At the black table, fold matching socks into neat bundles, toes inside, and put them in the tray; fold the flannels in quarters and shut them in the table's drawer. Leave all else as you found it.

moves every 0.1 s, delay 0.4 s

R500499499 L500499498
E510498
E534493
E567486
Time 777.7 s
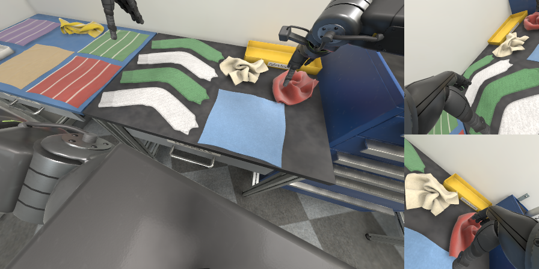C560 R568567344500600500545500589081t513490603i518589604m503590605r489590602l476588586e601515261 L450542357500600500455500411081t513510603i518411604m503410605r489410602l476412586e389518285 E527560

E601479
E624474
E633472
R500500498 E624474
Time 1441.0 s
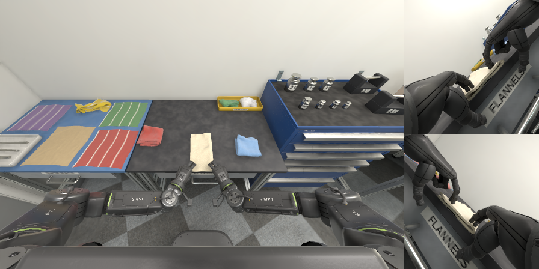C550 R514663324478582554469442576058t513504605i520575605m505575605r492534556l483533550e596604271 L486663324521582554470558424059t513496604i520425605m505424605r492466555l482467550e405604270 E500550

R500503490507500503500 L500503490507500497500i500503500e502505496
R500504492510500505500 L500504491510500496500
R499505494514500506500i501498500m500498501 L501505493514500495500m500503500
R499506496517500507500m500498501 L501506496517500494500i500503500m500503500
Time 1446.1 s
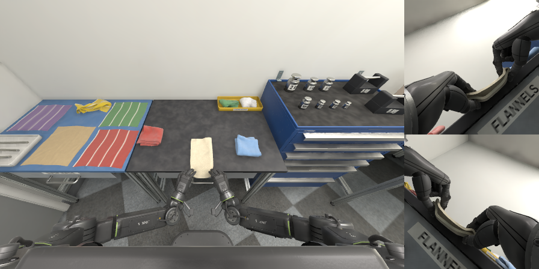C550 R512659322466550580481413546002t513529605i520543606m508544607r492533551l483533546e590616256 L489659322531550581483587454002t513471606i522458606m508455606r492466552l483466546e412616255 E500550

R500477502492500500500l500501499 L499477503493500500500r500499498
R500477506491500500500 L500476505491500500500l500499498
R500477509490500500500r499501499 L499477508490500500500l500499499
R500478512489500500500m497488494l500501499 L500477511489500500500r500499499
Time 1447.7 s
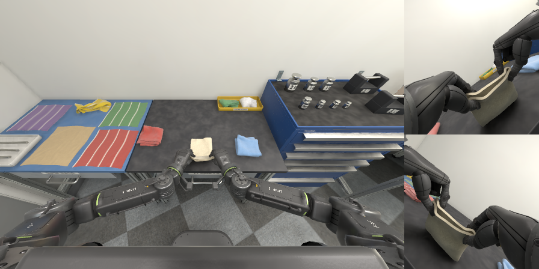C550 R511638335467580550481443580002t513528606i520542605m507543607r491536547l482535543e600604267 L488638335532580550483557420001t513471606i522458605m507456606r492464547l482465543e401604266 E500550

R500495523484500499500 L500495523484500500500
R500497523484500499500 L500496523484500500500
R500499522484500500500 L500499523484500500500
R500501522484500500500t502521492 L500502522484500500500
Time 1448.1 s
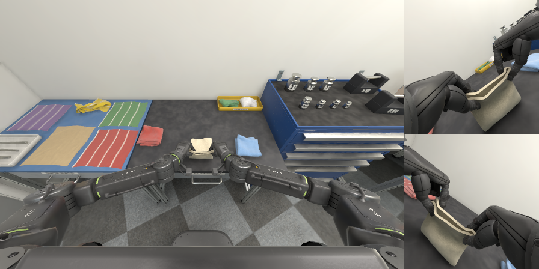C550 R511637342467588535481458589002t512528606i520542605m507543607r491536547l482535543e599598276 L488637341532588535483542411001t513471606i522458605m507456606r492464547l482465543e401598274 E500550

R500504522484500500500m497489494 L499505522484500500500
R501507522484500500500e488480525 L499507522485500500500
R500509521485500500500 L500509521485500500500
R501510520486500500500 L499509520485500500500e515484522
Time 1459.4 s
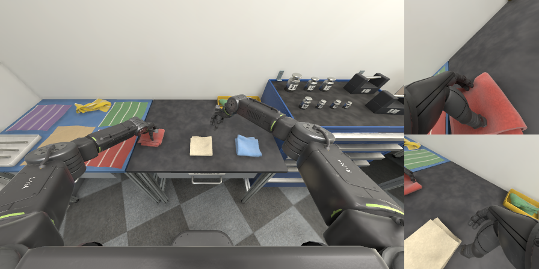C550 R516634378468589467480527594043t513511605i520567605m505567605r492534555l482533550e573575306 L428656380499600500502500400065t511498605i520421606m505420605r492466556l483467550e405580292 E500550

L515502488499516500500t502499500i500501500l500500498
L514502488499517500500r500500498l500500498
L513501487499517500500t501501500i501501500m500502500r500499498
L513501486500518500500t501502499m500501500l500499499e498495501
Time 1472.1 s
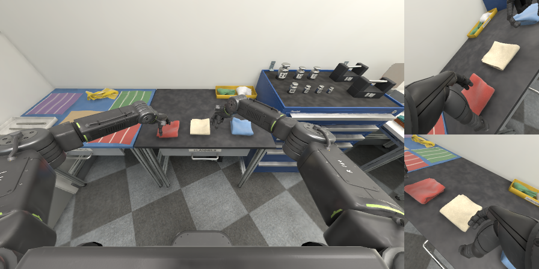C550 R516634378468589467480527594043t513511605i520567605m505567605r492534555l482533550e573575306 L451631370499600495475495403074t513504604i520417606m505417606r492466555l482467550e399568292 E500550

R497503471512501497500t500505499i500496499m500496499r500500499l501500500
R496504470513501497500t500499500i500499500m500499500r500500501l500500501
R496507469514501496500
R496508468515501496500
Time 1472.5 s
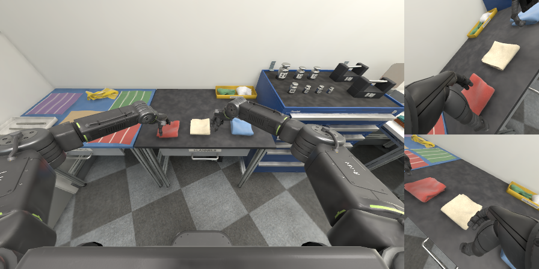C550 R516635373470592476482520596033t513518604i520563605m505564605r492534555l482533549e581575303 L451631370499600495475495403074t513504604i520417606m505417606r492466555l482467550e399568292 E500550

R496509468516501496500
R495511469517501496500e511517485
R494512471518501495500
R494513473518502495500
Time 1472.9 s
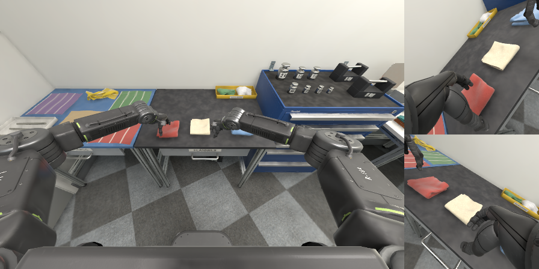C550 R515637363475597493484503599033t513517604i520562605m505563605r492534556l482533550e589578298 L451631370499600495475495403074t513504604i520417606m505417606r492466555l482467550e399568292 E500550

R494515475519502496500
R494517477519503497500
R494520478520504497500
R493522479520504498500
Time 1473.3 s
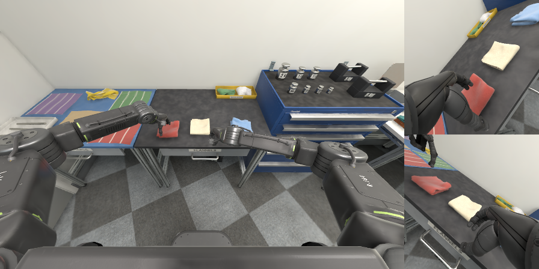C550 R513641355479597510485487598033t513517604i520562605m505563605r492534556l482533550e592584293 L451631370499600495475495403074t513504604i520417606m505417606r492466555l482467550e399568292 E500550

R493525480520504498500e488532481
R493527481519504498500
R493529483519504498500
R494530485519504498500
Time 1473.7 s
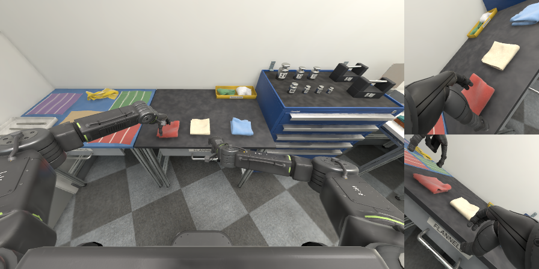C550 R511648348484593534489464593033t513517604i520562605m505563605r492534556l482533550e591595287 L451631370499600495475495403074t513504604i520417606m505417606r492466555l482467550e399568292 E500550

R494531488518503498500
R494532491517503499500
R495532495516503499500
R495533498515503499500e467519492
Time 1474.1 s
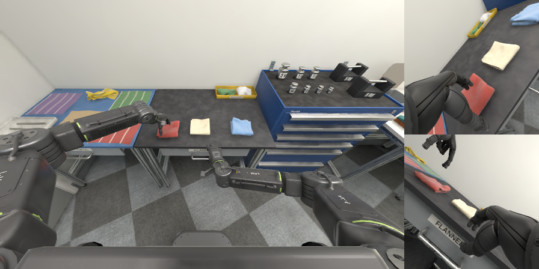C550 R509655344487585551491448585033t513517604i520562605m505563605r492534556l482533550e585605281 L451631370499600495475495403074t513504604i520417606m505417606r492466555l482467550e399568292 E500550

R496533503514503499500
R496533508513503499500
R497533511512503499500
R498530512510503499500
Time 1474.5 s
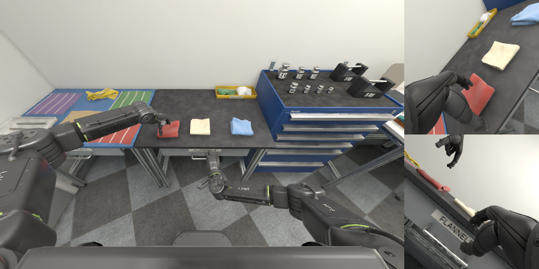C550 R507667343491573568494432573033t513517604i520562605m505563605r492534556l482533550e577612276 L451631371499600495475495403074t513504604i520417606m505417606r492466555l482467550e399568293 E500550

R499520508507502500500
R500510504503501500500
hold
hold
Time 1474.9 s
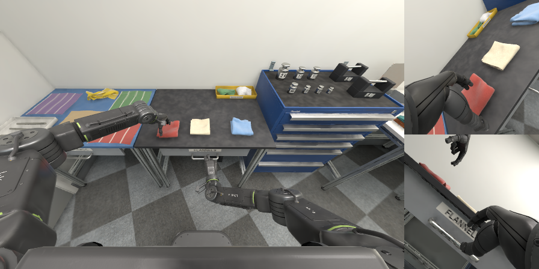C550 R506678347494563577495422563033t513517604i520562605m505563605r492534556l482533550e563617274 L451631371499600495475495403074t513504604i520417606m505417606r492466555l482467550e400568293 E500550

hold
hold
hold
hold
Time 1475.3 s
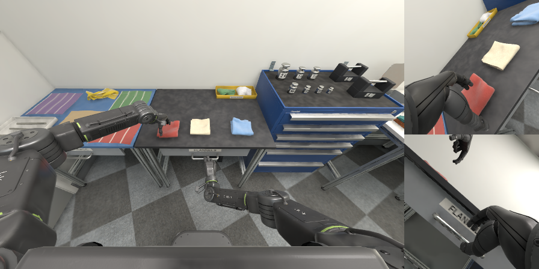C550 R506679348494562578495421562033t513517604i520562605m505563605r492534556l482533550e558618274 L451631371499600495475495403074t513504604i520417606m505417606r492466555l482467550e399568293 E500550

hold
R501499500
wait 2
R500502502
R500504505
R500507509
R500508512
R499510513
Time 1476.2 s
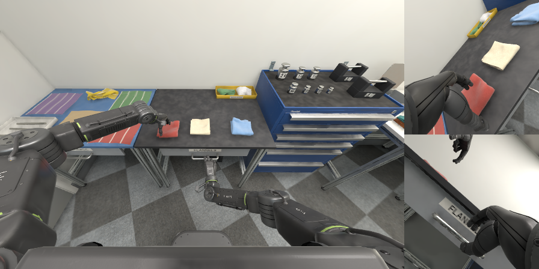C550 R506679348494562578495421562033t513517604i520562605m505563605r492534556l482533550e557618274 L451631371499600495475495403074t513504604i520417606m505417606r492466555l482467550e400568293 E500550

R499510513
R500509511
R500506510
hold
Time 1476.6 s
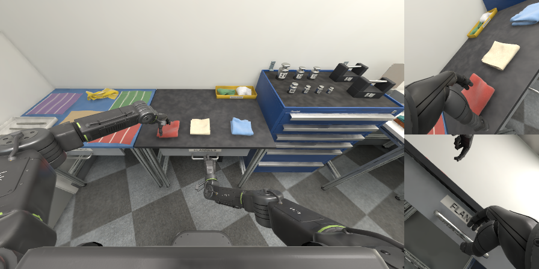C550 R506683353494562578495421562033t513517604i520562605m505563605r492534556l482533550e551618274 L451631370499600495475495403074t513504604i520417606m505417606r492466555l482467550e400568293 E500550

hold
hold
hold
R501499499
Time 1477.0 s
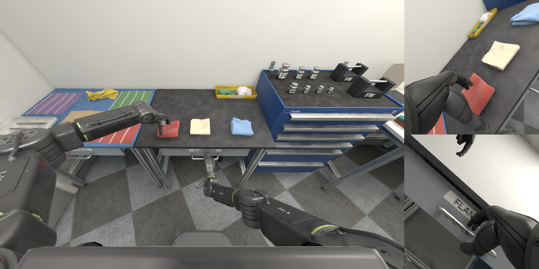C550 R506685356494562578495421562033t513517604i520562605m505563605r492534556l482533550e540617274 L451631370499600495475495403074t513504604i520417606m505417606r492466555l482467550e400568293 E500550

hold
hold
hold
hold
Rt500505500i500495500m500495500
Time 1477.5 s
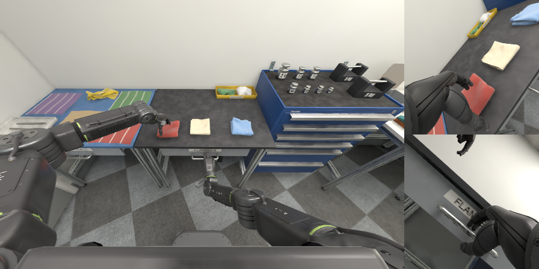C550 R506685356494562578495421562033t513517604i520562605m505563605r492534556l482533550e539617274 L451631370499600495475495403074t513504604i520417606m505417606r492466555l482467550e400568293 E500550

hold
Ri500495500m500495500
Rt500504500i500494500m500495500
Rt500504500i500495500m500495500
Ri500494500m500495500
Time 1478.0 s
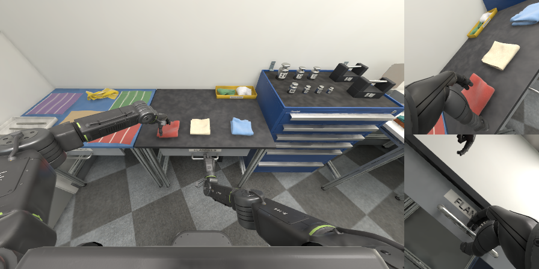C550 R506685356494562578495421562029t513519604i520560605m505560605r492534556l482533550e539617274 L451631370499600495475495403074t513504604i520417606m505417606r492466555l482467550e400568293 E500550

Rt500504500i500494500m500495500
Rt500504500i500494500m500495500
Rt500504500i500494500m500495500
Rt499504500i500494500m500495500
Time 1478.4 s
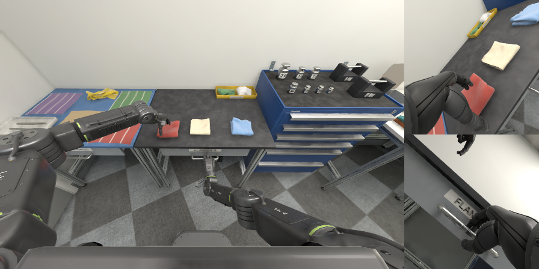C550 R506685356494562578495421562016t513524604i520552606m505554605r492534556l482533550e539617274 L451631370499600495475495403074t513504604i520417606m505417606r492466555l482467550e400568293 E500550

Rt499504500i500499499m500495500
Rt500505500m500495500
Rt500505500m500495500
Rt500503500i499498500m500499500
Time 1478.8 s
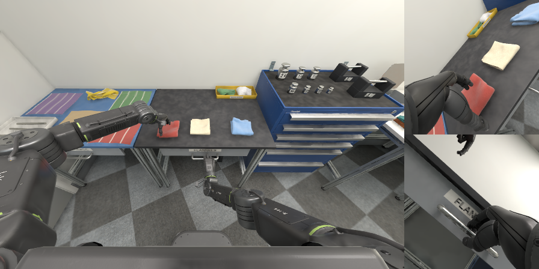C550 R506685356494562578495421562007t513528604i520548606m505548605r492534556l482533550e539616274 L451631370499600495475495403074t513504604i520417606m505417606r492466555l482467550e400568293 E500550

Rt501513495i498491497m499494496r500500499l501500499
Rt503525487i496484494m499488492r500500497l501500498
Rt505533479i496480490m498483488
Rt505532481m499485490l501500498
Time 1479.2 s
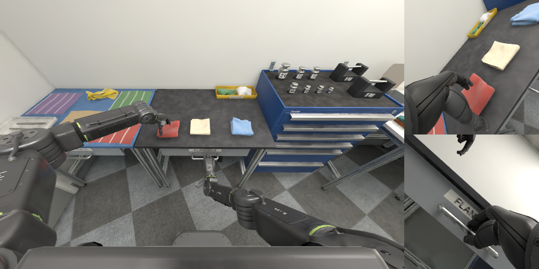C550 R506685356494562578495421562002t512532605i520548606m505544606r492534556l482533550e539616273 L451631370499600495475495403074t513504604i520417606m505417606r492466555l482467550e400568292 E500550

Ri498482491m500487492r500500498l501500498
Rt504530482r500500498
Ri497484492m499489493r500500498l500500498
Rr500500498l500500498
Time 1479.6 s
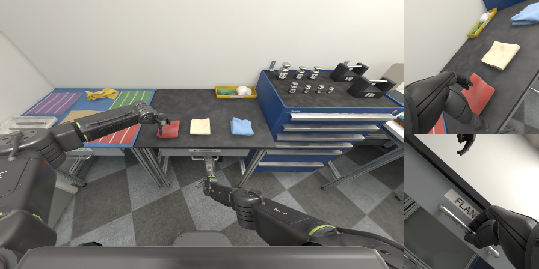C550 R506686356494562578495422562000t513535603i517544605m504540603r492534553l482533548e538616273 L451631370499600495475495403074t513504604i520417606m505417606r492466555l482467550e400568292 E500550

hold
Rt503531481r500500498l500500498
hold
hold
